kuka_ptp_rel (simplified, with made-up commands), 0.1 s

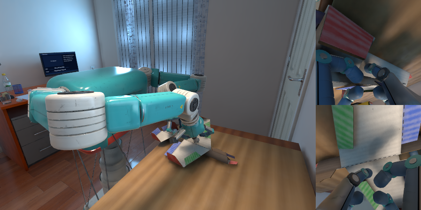R joints 98 42 -83 100 102 -50 -35, 469 16 880, 8 51 -86, -36 82 45, 6, tips 0 0 124, 19 0 91, 0 19 91, -20 0 91. L joints 78 44 -68 136 58 -88 3, 376 71 840, 40 -23 -89, 26 96 -13, 7, tips 0 0 123, 18 0 91, 0 -20 91, -20 0 91. Torso joints 317. Base. Camera 615 -522 1220, -48 81 -34, 87 50 -3

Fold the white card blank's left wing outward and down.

R: PTP_REL {A1 -0.60, A2 -0.35, A3 0.53, A4 -0.69, A5 0.12, A6 -0.32, A7 -3.92}
R: GRIP(6.3)
L: PTP_REL {A1 0.14, A2 -0.21, A3 0.06, A4 -0.08, A5 0.11, A6 -0.14, A7 0.11}
L: GRIP(6.4)
L: SET_index({index_x -0.5, index_y 0.0, index_z -1.0})
